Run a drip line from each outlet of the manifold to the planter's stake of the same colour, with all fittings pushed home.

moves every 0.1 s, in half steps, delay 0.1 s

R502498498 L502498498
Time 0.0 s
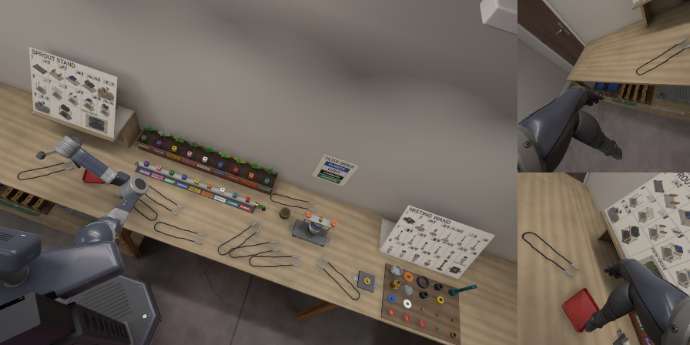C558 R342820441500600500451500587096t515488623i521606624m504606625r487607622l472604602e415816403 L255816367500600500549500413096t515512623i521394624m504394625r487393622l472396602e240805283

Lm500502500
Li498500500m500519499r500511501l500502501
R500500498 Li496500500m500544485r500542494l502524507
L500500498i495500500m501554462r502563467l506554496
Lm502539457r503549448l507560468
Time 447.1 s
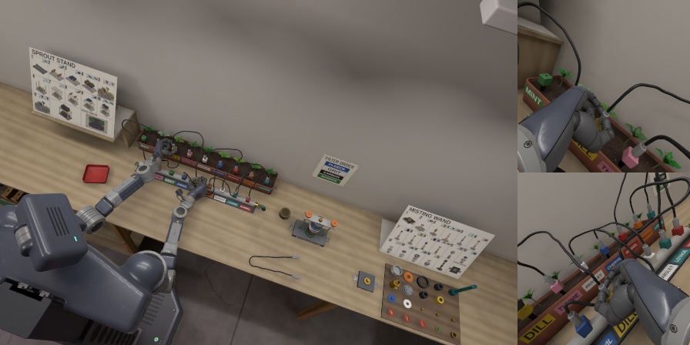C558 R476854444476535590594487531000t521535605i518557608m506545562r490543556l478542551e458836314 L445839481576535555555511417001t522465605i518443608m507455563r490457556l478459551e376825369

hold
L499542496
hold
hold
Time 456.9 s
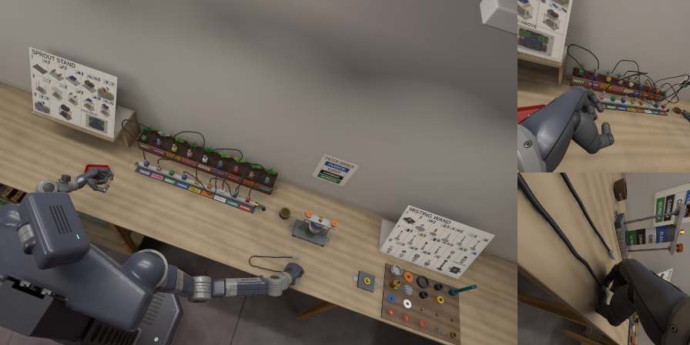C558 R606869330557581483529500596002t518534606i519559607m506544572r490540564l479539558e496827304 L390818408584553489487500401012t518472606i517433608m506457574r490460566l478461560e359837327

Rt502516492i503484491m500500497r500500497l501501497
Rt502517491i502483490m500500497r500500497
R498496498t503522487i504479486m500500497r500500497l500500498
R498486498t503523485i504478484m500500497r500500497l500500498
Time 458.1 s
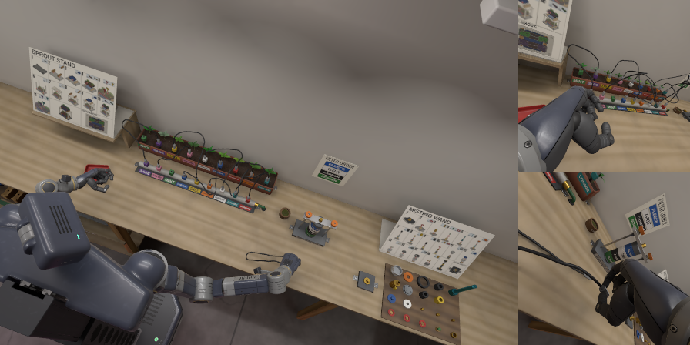C558 R589843339533594505530485594002t518534607i518558609m506545563r490542556l478542551e498826304 L390818408584553489487500401012t518472606i517433608m506457574r490460566l478461560e359837327

R419456543531500544500t503523485i505477483
R417460544528502546500t503524484
R415464544527504545500i505477482
R415468546525504545500
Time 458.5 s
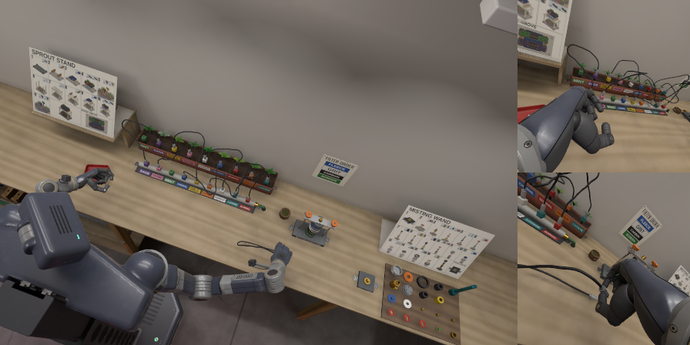C558 R573836348505597523537476590001t517535606i519557609m506545563r489543556l478542551e497826305 L390818408584553489487500401012t518472606i517433608m506457574r490460566l478461560e359837327

R415472544522504547500
R415474542520502546500t504522486i505478483
R417476542518502546500
R417478542516502546500
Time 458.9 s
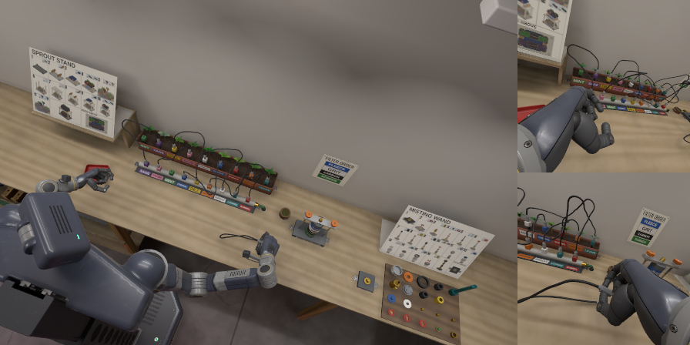C558 R553830359474588539547477585000t517536606i519557608m506545563r489543556l478542551e492829309 L390818408584553489487500401012t518472606i517433608m506457574r490460566l478461560e359837327

R418478540516502548500t504517490i504482487m500501499r500500499
R418478538514500549500t503513493i503485490m500501498r500501498l500501499
R420480537514498549500t502509496i502489493l500500499
R420482537516496549500m500499500r500500499
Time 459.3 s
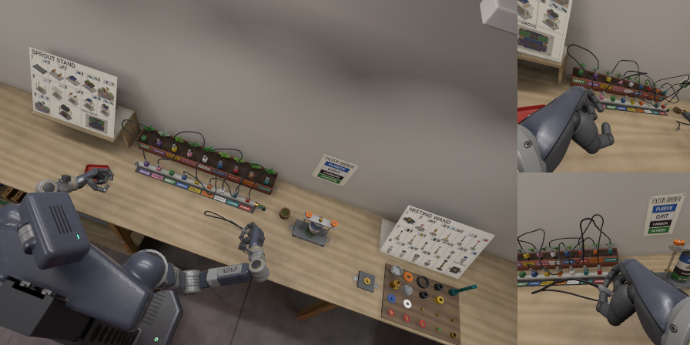C558 R532824369442565549555488582002t517535606i518557608m506546561r490544555l478543550e483833311 L390818408584553489487500401012t518472606i517433608m506457574r490460566l478461560e359837327

R420480537514494549500m500500501r500500501l501499501
R420480537512494547500
R414476536512496537500
R408470537508496524500
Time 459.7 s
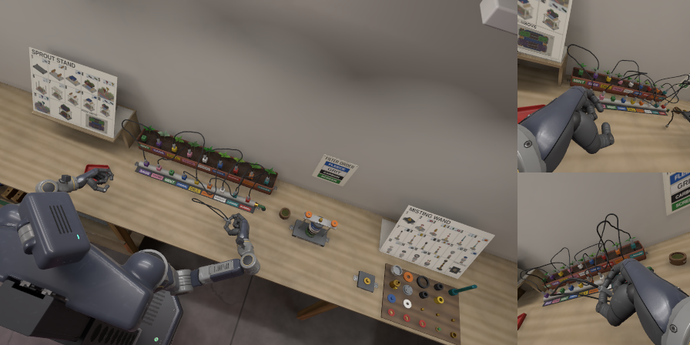C558 R513818378423537551555498584002t517535606i518557608m506546562r490544556l478542550e473836311 L390818408584553489487500401012t518472606i517433608m506457574r490460566l478461560e359837327

R400464537504496513500
R396458538503498507500t502511495i502489492
R394450534
R395446530t502513493i503486490
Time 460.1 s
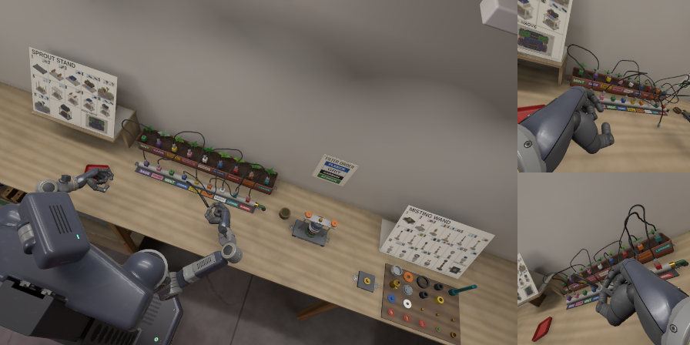C558 R494810386420531551553500585002t517535606i518557608m506546562r490544556l478542551e464837308 L390818408584553489487500401012t518472606i517433608m506457574r490460566l478461560e359837327

R400440525t503516491i504484489m500499501
R407434520t503518490i504482487
R412428513t503520488i505480485
R419422508t503522487i505479484
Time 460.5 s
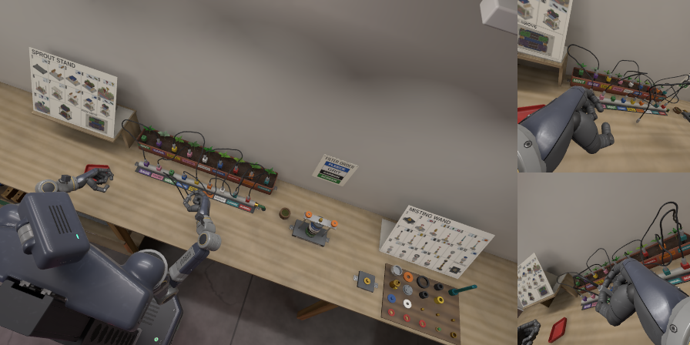C558 R472797391420532551553500585001t518535606i518557608m506545563r490544556l478542551e460838305 L390818408584553489487500401012t518472606i517433608m506457574r490460566l478461560e359837327

R424416503i505479483
R429414500e555486556
R431416500e564476576
R433418502
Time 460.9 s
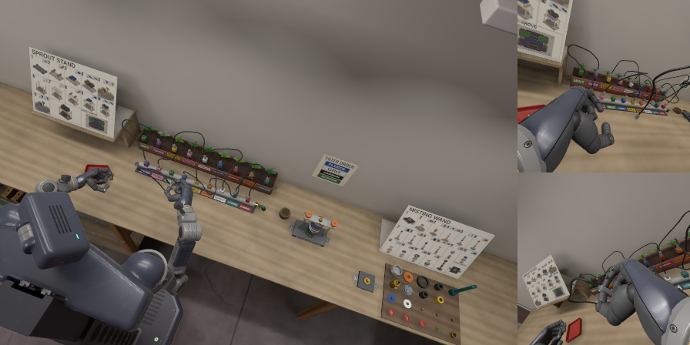C558 R455779393420532551553499585000t518535605i519557608m506545563r490544556l478542551e468836313 L390818408584553489487500401012t518472606i517433608m506457574r490460566l478461560e359837327

R428422508
R427428513
R439444514
R458462509
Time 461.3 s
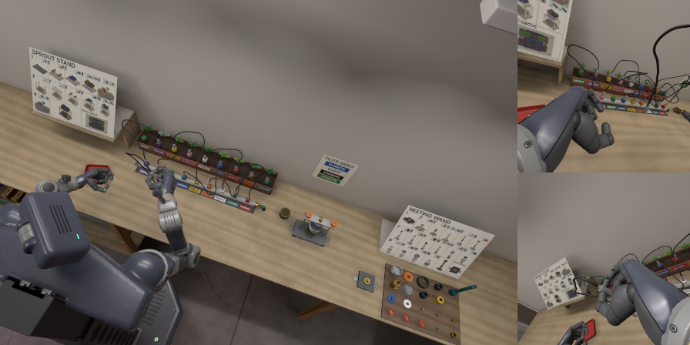C558 R438761396420532551553500585000t518535605i519557608m506545563r490544556l478542551e480822342 L390818408584553489487500401012t518472606i517433608m506457574r490460566l478461560e359837327

R477478504502500502500
Rt502517491i504482487m500501499
R498498498t501513494i503485490m500501498r500500498l500501499
Rt501509497i502489493r500500499
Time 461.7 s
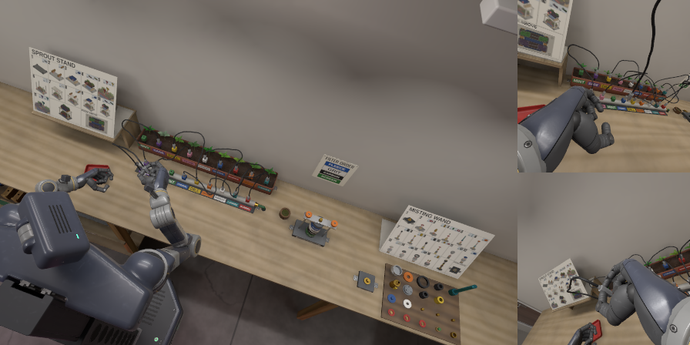C558 R435758396420531551553500585001t518535606i519557608m506545562r490544556l478542550e479819346 L390818408584553489487500401012t518472606i517433608m506457574r490460566l478461560e359837327

Rt501509496
Rm500500501l500500501
hold
hold
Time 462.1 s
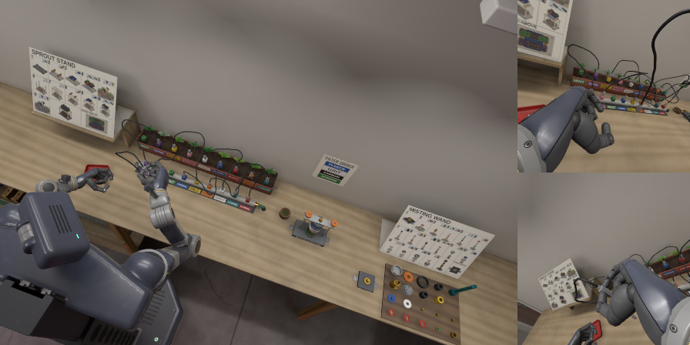C558 R435759396420531551553500585002t518534606i518557608m506546562r490544555l477543550e479820346 L390818408584553489487500401012t518472606i517433608m506457574r490460566l478461560e359837327

hold
hold
hold
hold
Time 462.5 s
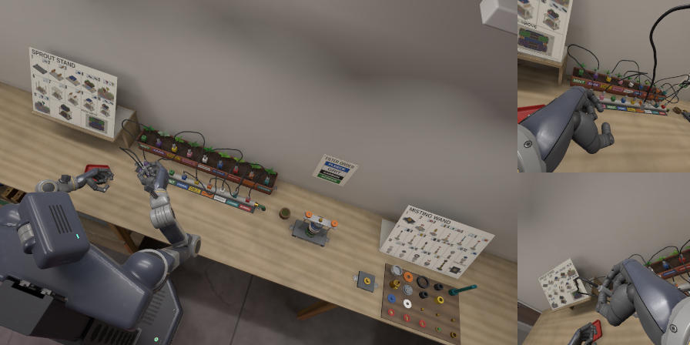C558 R435759396420531551553500585002t518534606i518557608m506546562r490544555l477543550e479820346 L390818408584553489487500401012t518472606i517433608m506457574r490460566l478461560e359837327

hold
hold
hold
hold
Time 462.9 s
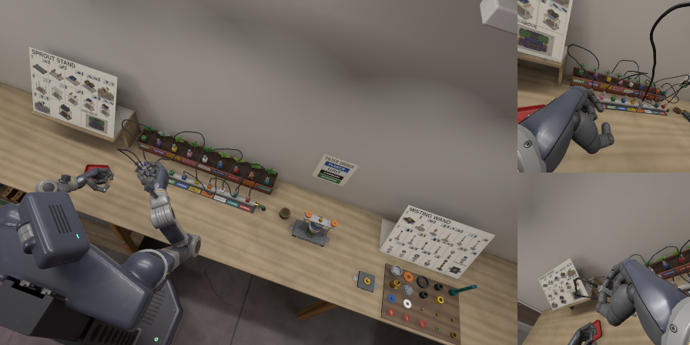C558 R435759396420531551553500585002t518534606i518557608m506546562r490544555l477543550e479820346 L390818408584553489487500401012t518472606i517433608m506457574r490460566l478461560e359837327

hold
hold
hold
hold
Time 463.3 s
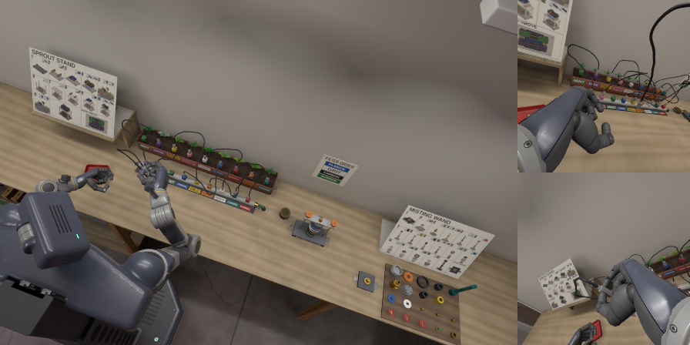C558 R435759396420531551553500585002t518534606i518557608m506546562r490544555l477543550e479820346 L390818408584553489487500401012t518472606i517433608m506457574r490460566l478461560e359837327

hold
hold
hold
hold
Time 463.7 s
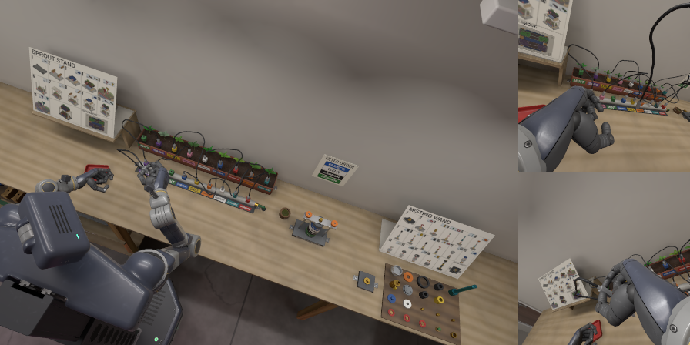C558 R435759396420531551553500585002t518534606i518557608m506546562r490544555l477543550e479820346 L390818408584553489487500401012t518472606i517433608m506457574r490460566l478461560e359837327

hold
hold
hold
hold
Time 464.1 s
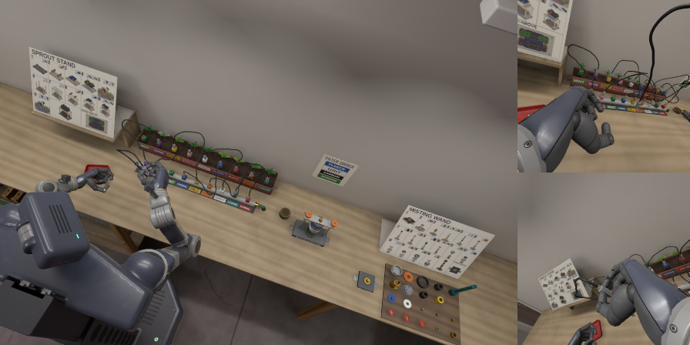C558 R435759396420531551553500585002t518534606i518557608m506546562r490544555l477543550e479820346 L390818408584553489487500401012t518472606i517433608m506457574r490460566l478461560e359837327

hold
Rt502511496i503488492r500500501l501499500 L514502500499502496500t499504501i499497500
Rt502511495 L533506506495504493500
Ri503487491 L561512513492508488500t499503500
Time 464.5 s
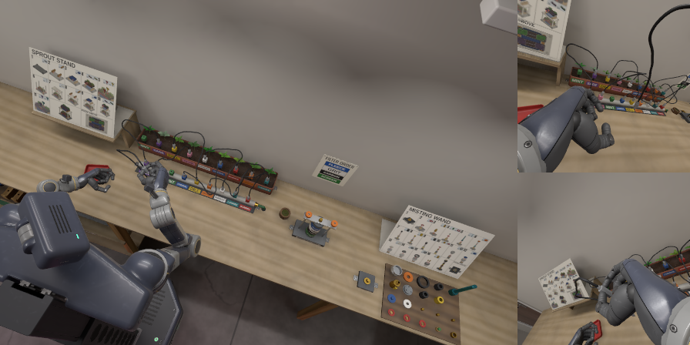C558 R435759396420531551553500585002t518534606i518557608m506546562r490544556l478542550e479820346 L392819408585551488486499401015t517474607i517432608m506457574r490460566l478461560e359837326

L582516519491512482500
L593522525492514478500
L597524527494514477500
L597520523496512477500
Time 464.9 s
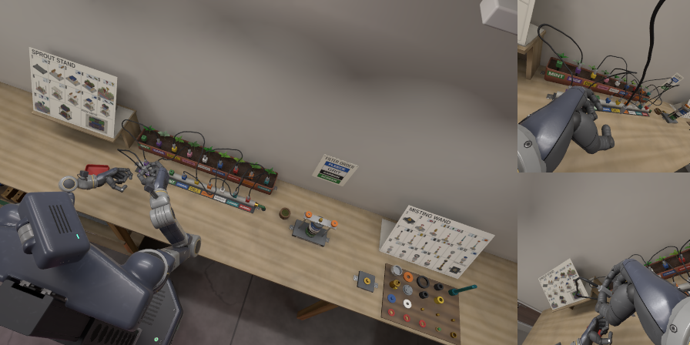C558 R435759396420531551553500585002t518534606i518557608m506546562r490544556l478542550e479820346 L410823413589538476476495403017t517476606i517430608m506457574r490460566l478461560e357838329

L593514516497508481500
L574506507498504487500
L549498498
L525496496500500498500
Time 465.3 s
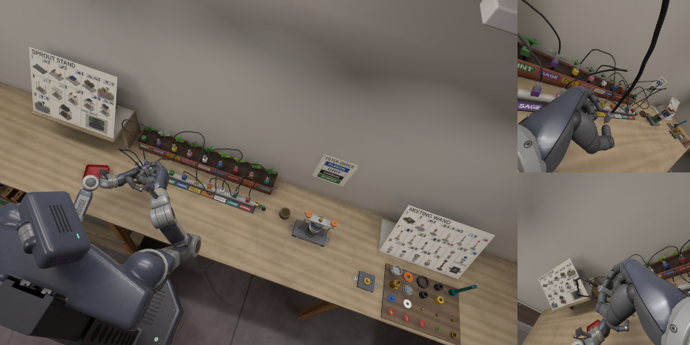C558 R435759396420531551553500585002t518534606i518557608m506546562r490544556l478542550e479820346 L429825416592527470470496405017t517476606i517430608m506457574r490460566l478461560e356838335

hold
hold
hold
hold
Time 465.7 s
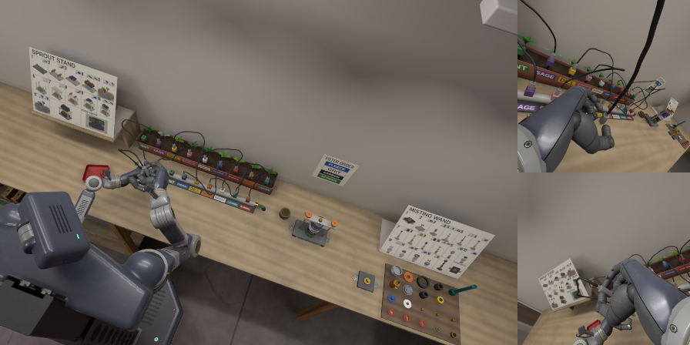C558 R435759396420531551553500585002t518534606i518557608m506546562r490544556l478542550e479820346 L430825416592527470470496405017t517476606i517430608m506457574r490460566l478461560e355838335

hold
R503500496 L500498498
hold
R500500498
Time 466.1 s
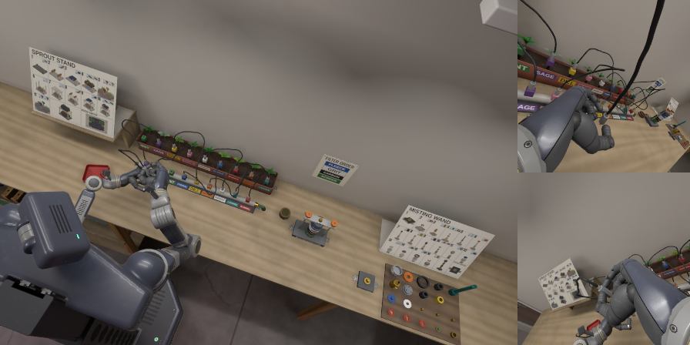C558 R436759396420531551553500585002t518534606i518557608m506546562r490544556l478542550e479820345 L430825416592527470470496405017t517476606i517430608m506457574r490460566l478461560e356838335

R498500498
hold
hold
L507502497502500502500t501495500i501505500
L515506497
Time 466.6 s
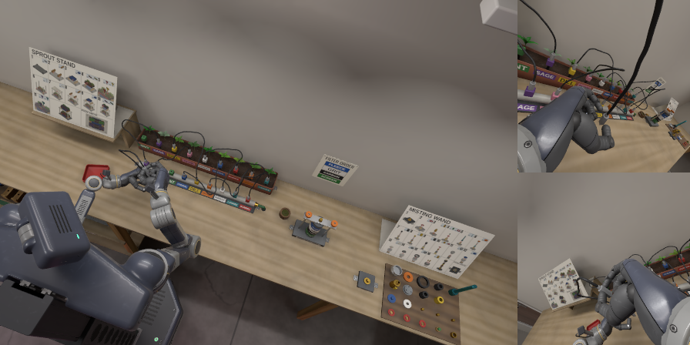C558 R436759396420531551553500585002t518534606i518557608m506546562r490544556l478542550e479820345 L430824416592527470470496405017t517476606i517430608m506457574r490460566l478461560e355838335

L513504498i501505500
Li500505500
Lt500499500i500505500
L498500498t500498500i501506500
